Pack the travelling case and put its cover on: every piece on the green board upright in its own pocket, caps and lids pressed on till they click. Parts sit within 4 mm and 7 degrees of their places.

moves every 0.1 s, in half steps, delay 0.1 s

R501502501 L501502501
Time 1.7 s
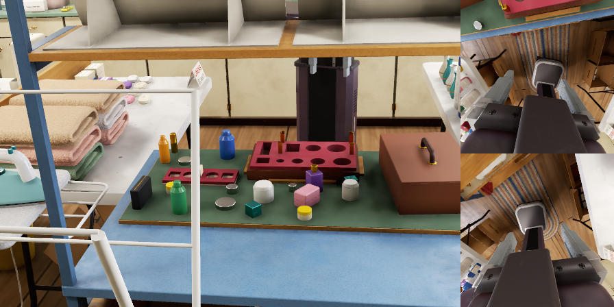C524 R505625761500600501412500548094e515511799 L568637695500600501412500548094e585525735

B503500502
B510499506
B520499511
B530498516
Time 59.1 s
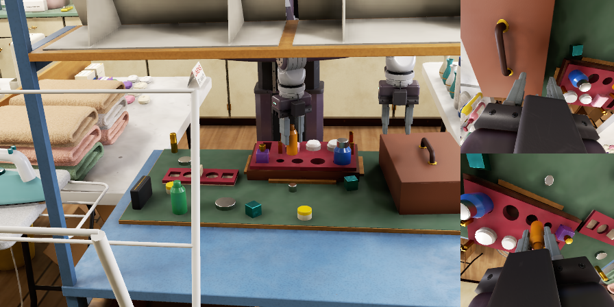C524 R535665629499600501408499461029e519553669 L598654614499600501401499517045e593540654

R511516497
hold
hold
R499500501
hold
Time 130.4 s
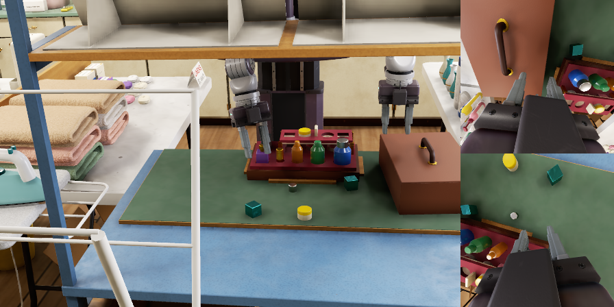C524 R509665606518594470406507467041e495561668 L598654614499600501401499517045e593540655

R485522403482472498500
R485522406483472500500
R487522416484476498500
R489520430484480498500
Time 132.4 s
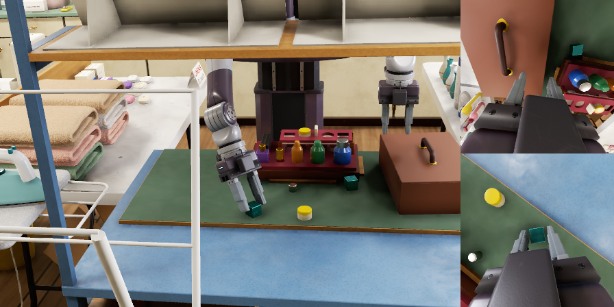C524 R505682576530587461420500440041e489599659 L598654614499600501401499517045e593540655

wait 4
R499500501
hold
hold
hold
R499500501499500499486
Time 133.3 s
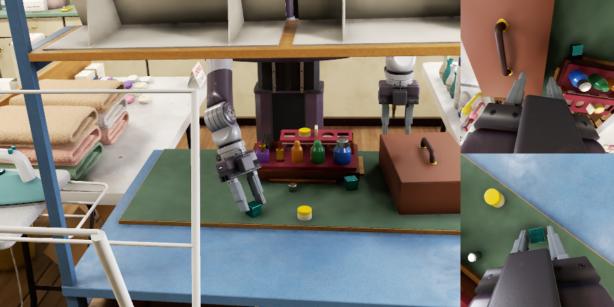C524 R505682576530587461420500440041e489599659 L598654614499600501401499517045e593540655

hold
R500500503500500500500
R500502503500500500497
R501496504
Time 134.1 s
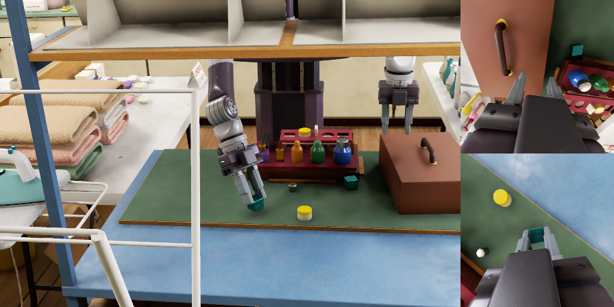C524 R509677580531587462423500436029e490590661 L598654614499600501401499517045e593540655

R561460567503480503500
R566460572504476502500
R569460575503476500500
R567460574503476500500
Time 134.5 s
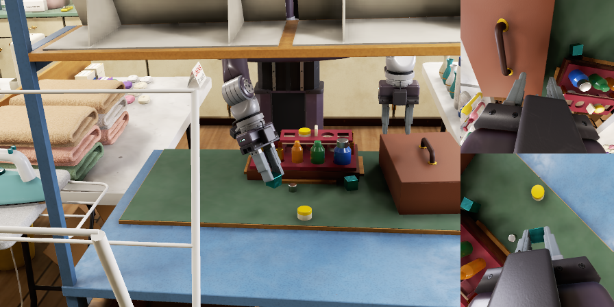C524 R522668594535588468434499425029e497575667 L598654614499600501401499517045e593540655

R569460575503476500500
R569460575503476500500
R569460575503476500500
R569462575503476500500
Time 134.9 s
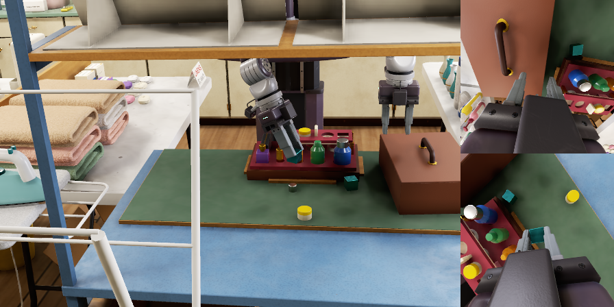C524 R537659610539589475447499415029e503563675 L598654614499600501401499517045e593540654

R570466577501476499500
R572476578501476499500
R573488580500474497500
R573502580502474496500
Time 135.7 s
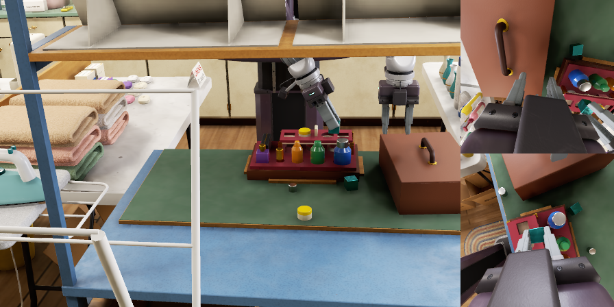C524 R567657642547588490479500402029e515558690 L598654614499600501401499517045e593540655

R530518535500488497500
R518512519
R507508510
hold
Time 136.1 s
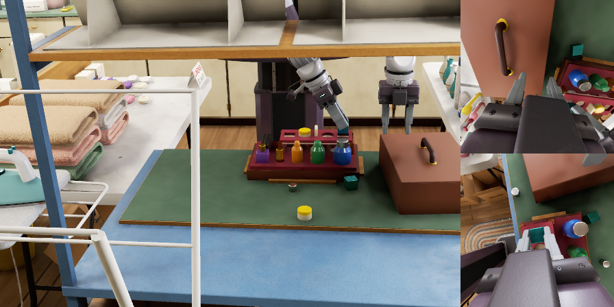C524 R571660646549587492484500401029e517560691 L598654614499600501401499517045e593540655

R499500501499498499500
hold
hold
hold
R500508503
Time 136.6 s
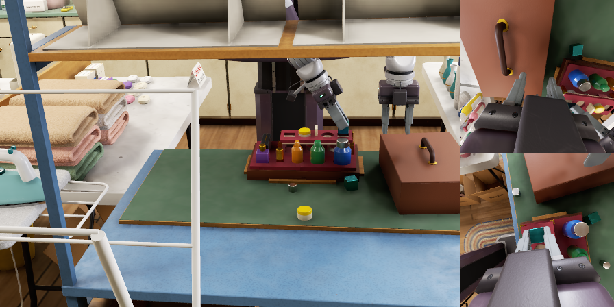C524 R571659646549587492485500401029e517560691 L598654614499600501401499517045e593540654

R500514503501502501500
R499518501
R499520501
R499518501
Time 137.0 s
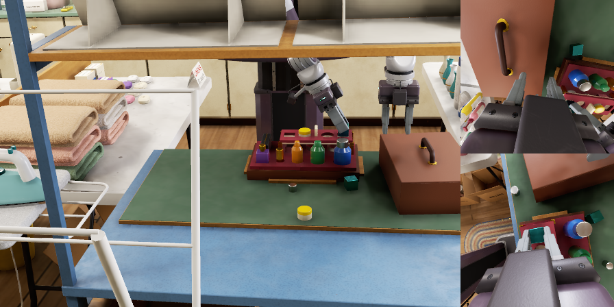C524 R571663646548587493484501401029e518562690 L598654614499600501401499517045e593540655

R500512503
R500506503
hold
hold
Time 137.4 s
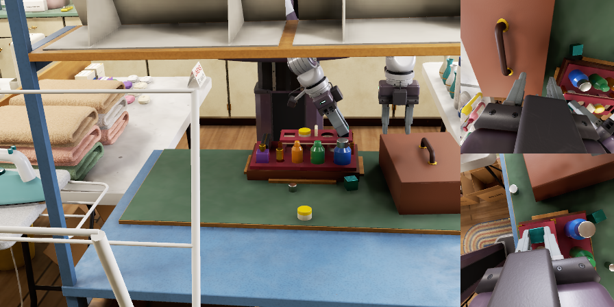C524 R571664646549587492484500401029e518563690 L598654614499600501401499517045e593540654

R499502501500500500510
R499502501500500500507
hold
hold
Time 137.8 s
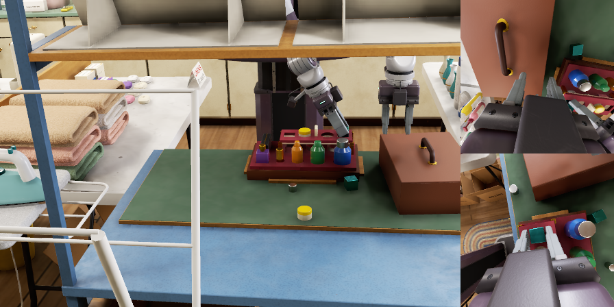C524 R571664646549587492484501401036e518564690 L598654614499600501401499517045e593540654

R500494503
R499478501
R490462493501502501500
R476452478506508506500
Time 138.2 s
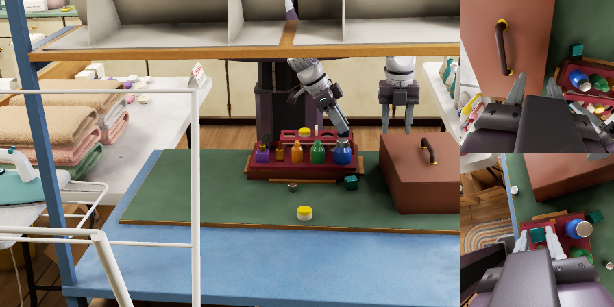C524 R571660646548587492483501401036e517560691 L598654614499600501401499517045e593540654

R460460461508514512500
R445480445510520516500
R438498438512526519500
R434504433512528519500
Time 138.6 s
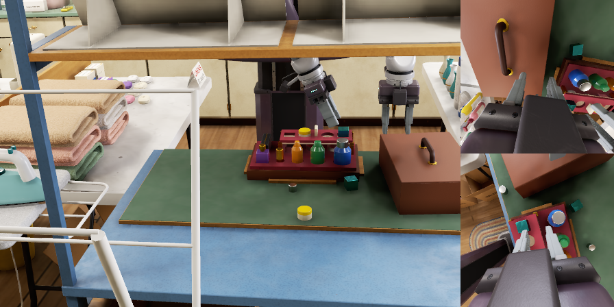C524 R560654635538592493469506405036e515554684 L598654614499600501401499517045e593540655

R432506432509526519500
R432508435508526520500
R434520436507528519500
R436538439505526517500
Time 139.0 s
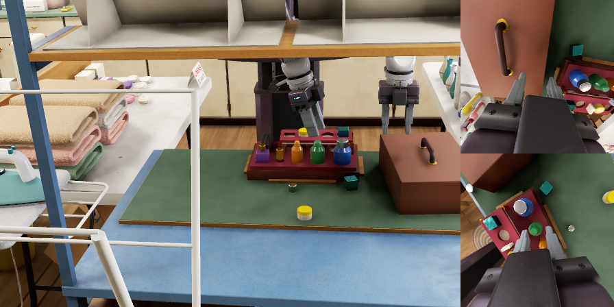C524 R546656620524597494450507414036e513557675 L598654614499600501401499517045e593540655

R442554442504524518500
R446568446502522517500
R454570455501520513500
R463566467500516511500
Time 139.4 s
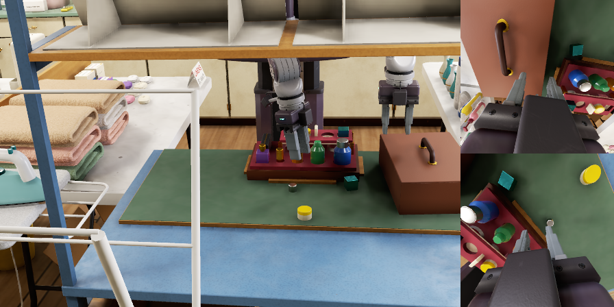C524 R535669609512599494436503423036e511572666 L598654614499600501401499517045e593540655

R474554478500512508500
R486542488
R493528496
hold
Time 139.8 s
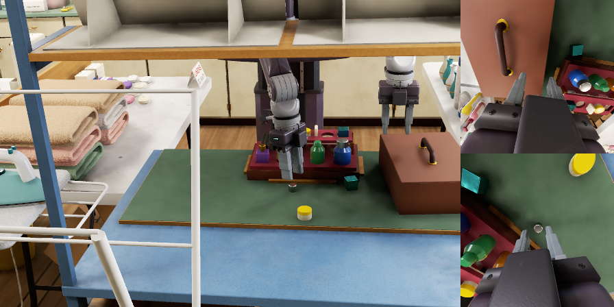C524 R531678605508600494432501426036e511581663 L598654614499600501401499517045e593540655

hold
hold
hold
R501512501
R501524501499500501500
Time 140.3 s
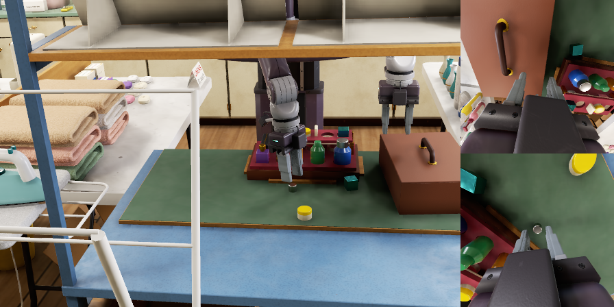C524 R531678605508600494432501426036e511582663 L598654614499600501401499517045e593540655

R500532500
R499534501
R500528503
R499518501
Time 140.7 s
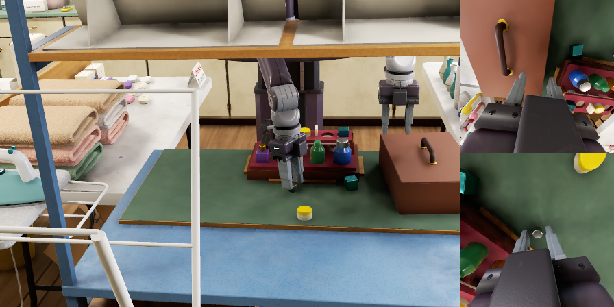C524 R531685605507600494432500426036e511588663 L598654614499600501401499517045e593540655

hold
hold
hold
hold
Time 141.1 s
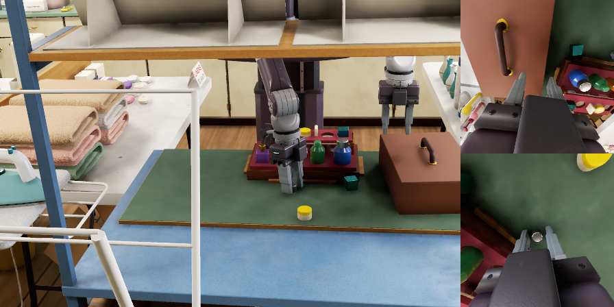C524 R531686605507600493432500426036e511589663 L598654614499600501401499517045e593540655

R501502501500500500476
hold
hold
R499500501
R500494503
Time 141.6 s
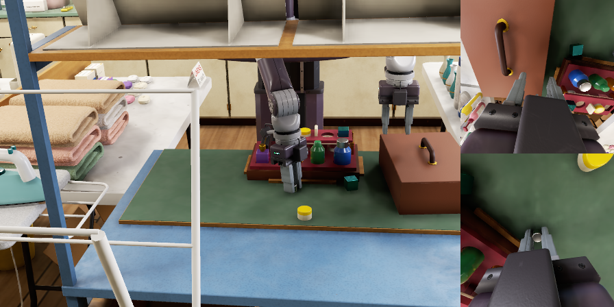C524 R531686605507600494432500426020e511589663 L598654614499600501401499517045e593540655

R498482504
R501464510500502500500
R502446520500504500500
R508432531500506500500
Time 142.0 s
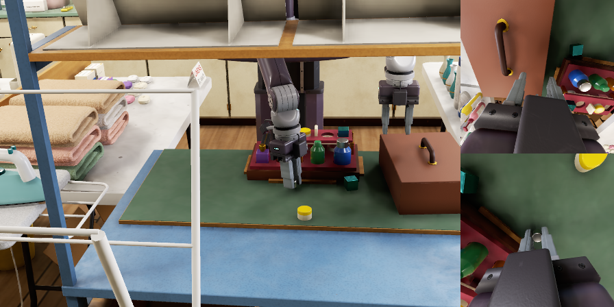C524 R531680606507599493432500427020e511580664 L598654614499600501401499517045e593540655

R509420541500508500500
R510418548503508500500
R511420555503510500500
R514440561503510500500
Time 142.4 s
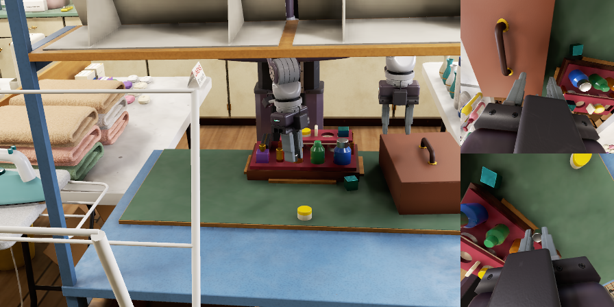C524 R533663615507599492428500431020e512560672 L598654614499600501401499517045e593540654

R515470565503510500500
R513496557503510500500
R510510543503508500500
R505512526500504500500
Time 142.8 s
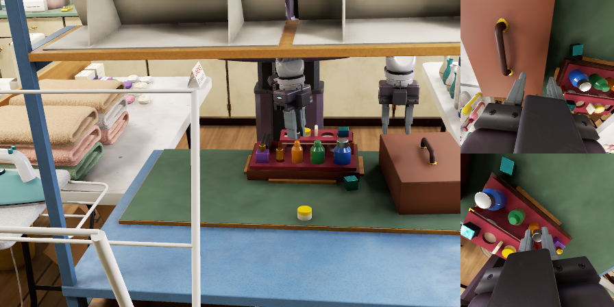C524 R536658627506600492422500437020e514553678 L598654614499600501401499517045e593540654

hold
hold
hold
R499508501
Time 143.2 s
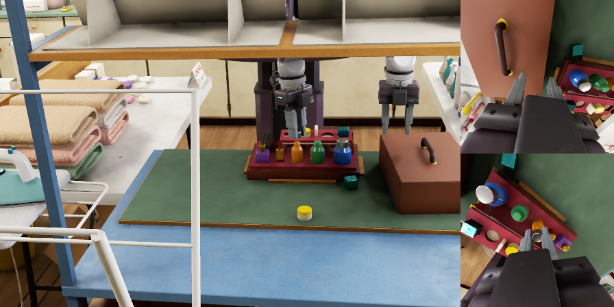C524 R537659629506600492422500438020e514553678 L598654614499600501401499517045e593540654

R499516501501500499500
R499522501
R499524501500500500500
R497520503
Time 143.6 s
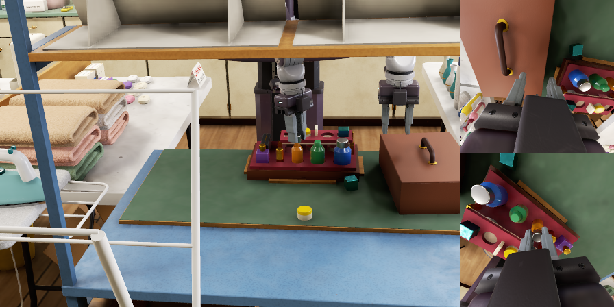C524 R537663629506600493422501438020e514556677 L598654614499600501401499517045e593540655

R499512501
hold
R500504503
R500502503
hold
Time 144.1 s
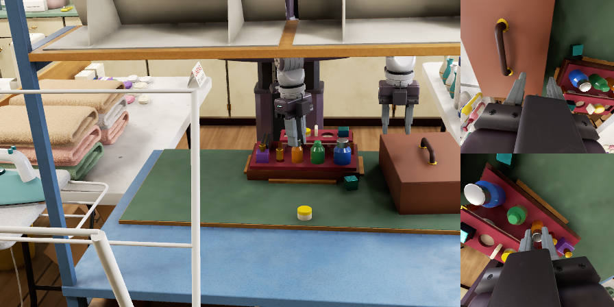C524 R537664629506600493422500438020e515557677 L598654614499600501401499517045e593540654

hold
hold
R499502501500500500510
R499502501500500500508
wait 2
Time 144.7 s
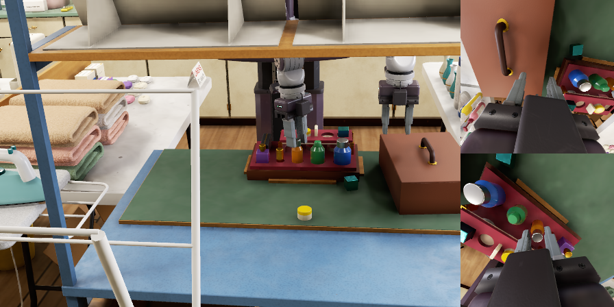C524 R537664629506600493422500438028e515557677 L598654614499600501401499517045e593540654

R500492503
R500480503
R499472501503500503500
R499468501508500506500
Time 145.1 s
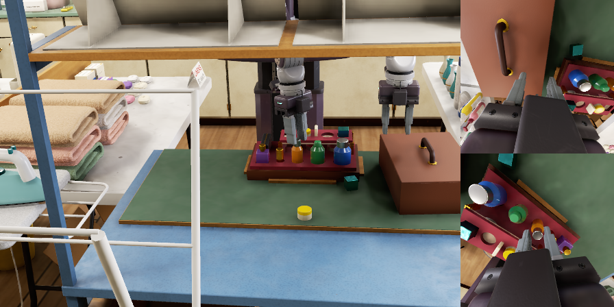C524 R537661629506600494422500438028e514554677 L598654614499600501401499517045e593540654

R500480503511500509500
R500504503511500509500
R499514501506500506500
R499510501503500503500
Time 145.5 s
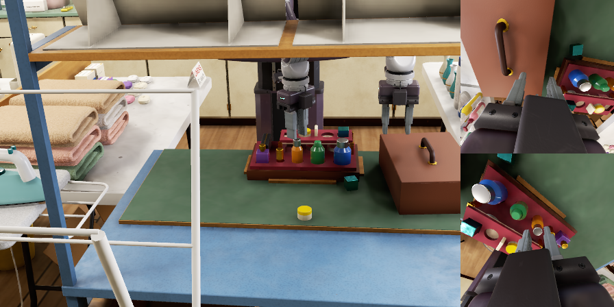C524 R536659629500600501422500438028e516556676 L598654614499600501401499517045e593540655

hold
hold
hold
R500502503500500500472
hold
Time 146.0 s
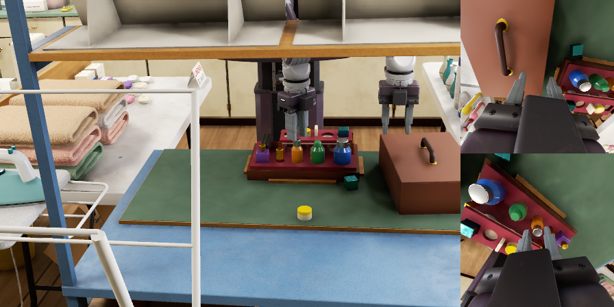C524 R537660629499600501422500438026e516556675 L598654614499600501401499517045e593540654

R499500501
hold
R499504501499500499500
R500510503
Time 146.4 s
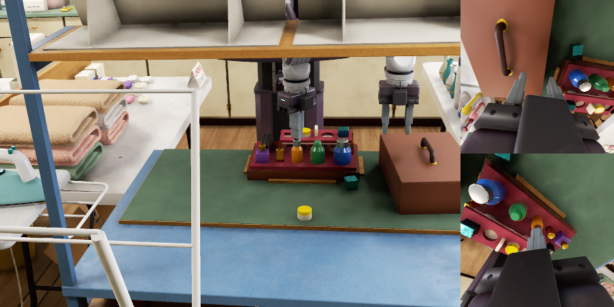C524 R537660629500600501422500438000e516556675 L598654614499600501401499517045e593540654

R500512503
hold
hold
hold
R499512501
